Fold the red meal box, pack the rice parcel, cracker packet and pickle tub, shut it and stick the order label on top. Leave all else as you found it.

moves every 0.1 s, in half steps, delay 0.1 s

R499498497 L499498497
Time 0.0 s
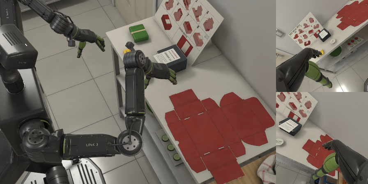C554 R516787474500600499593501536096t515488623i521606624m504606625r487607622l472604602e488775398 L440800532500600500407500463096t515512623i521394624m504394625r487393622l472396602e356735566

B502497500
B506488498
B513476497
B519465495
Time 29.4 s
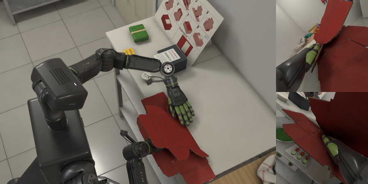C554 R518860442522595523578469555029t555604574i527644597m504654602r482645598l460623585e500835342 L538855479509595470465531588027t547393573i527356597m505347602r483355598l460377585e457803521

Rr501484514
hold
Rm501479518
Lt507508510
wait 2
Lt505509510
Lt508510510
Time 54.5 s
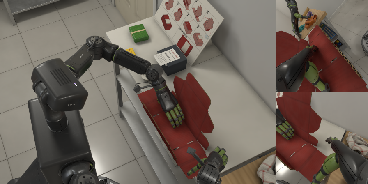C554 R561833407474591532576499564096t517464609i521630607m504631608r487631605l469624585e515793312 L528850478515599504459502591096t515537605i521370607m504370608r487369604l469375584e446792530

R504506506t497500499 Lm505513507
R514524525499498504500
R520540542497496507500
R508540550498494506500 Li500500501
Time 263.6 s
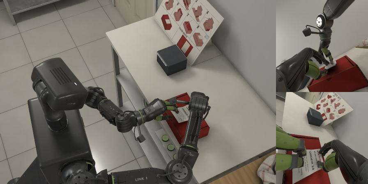C554 R556829469501600505524495597024t515528624i524567625m506567625r491540566l479539560e528784371 L532822459572564527443576469024t515473625i524434625m506434625r490460566l479461560e441840495

R500502496t491494501 L474466571505530515500e447424617
R494488498498502499500 L477470568504528517500e446410608
R481474493500508500500t495494500 L489468565503526520500i500497500e453400596
R468466487501516498500t503500500 L502470561499524525500
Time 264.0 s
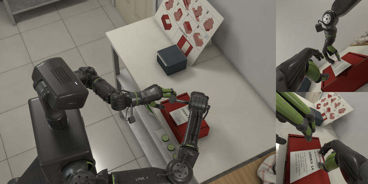C554 R556828469501600504525496597028t508524625i524567625m506567625r491540566l479539560e528783371 L527816473569571516431571485058t515490625i524417625m506416625r490460566l479461560e431825518

R464472482498526499500t507504500 L509470559496522526500
R466482482498532499500t507504500 L514474563498518527500
R467492485498534499500 L513478570497516529500
R469498486498534499500t502502499 L510480577497516529500
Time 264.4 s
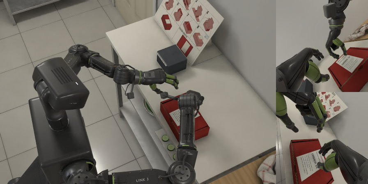C554 R550823466501600503538497592027t512524625i524567625m506567625r491540566l479539560e530779367 L528811485558581505419558495061t515491625i524416625m506416625r490460566l479461560e424804532

R470506484500536500500 L503480585499516530500
R470510484500534500500e500496500 L494480590502514529500
R478520489500522500500e499502508 L489482593502512527500
R489528496500510500500e499514504 L488488585501510524500
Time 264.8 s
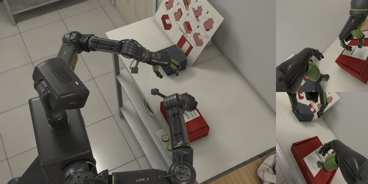C554 R542824463503600502563497577024t515527624i524567625m506567625r491540566l479539560e530777366 L529807505537593498407537506061t515491625i524416625m506416625r490460566l479461560e420790537

R497534497e499516504 L491494550500506515500
R499530497e499514504 L497496514
R498518495e499512504
Rt501500500i500501500
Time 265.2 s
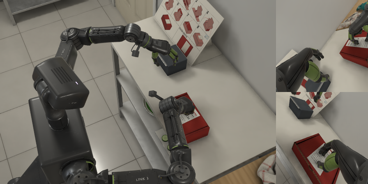C554 R541829463503600503567496575024t515527624i524566625m506567625r491540566l479539560e529779366 L527806517526597497404526511061t515491625i524416625m506416625r490460566l479461560e420786538

Rt501503500i500498500m500498500r500501499l500500499
Rt501507499i499495499m500496499r500500497l500500497
Rt501511498i499494499m500495499l501500497
Rt501510498r500500497
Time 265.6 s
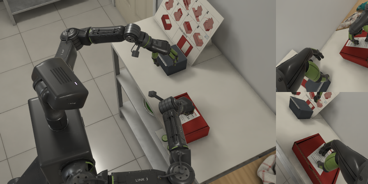C554 R541829463503600503567496575023t515528624i524567625m506565625r491540565l478540558e529780367 L527805517526597497404526511061t515491625i524416625m506416625r490460566l479461560e420786538

Rt501507499i500498500m500499500r500500497l501501498
Rt501504500i500502501m500501501l500500498
Rt501502500m500503501r500500497l500500498 L500500500
Rt501501501i500504501r499501498l500501498 L499500497
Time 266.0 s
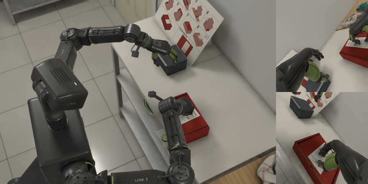C554 R541829463502600502566497575016t514530623i523561624m506562624r491540561l479540555e529780367 L526805517526597497404526511061t515491625i524416625m506416625r490460566l479461560e420786538

Rt501500500r499502500l500501500
Rt501499500m500502500l500500501 L501498498
Rr500500502l500499502
Ri501503501r500500503l500499502
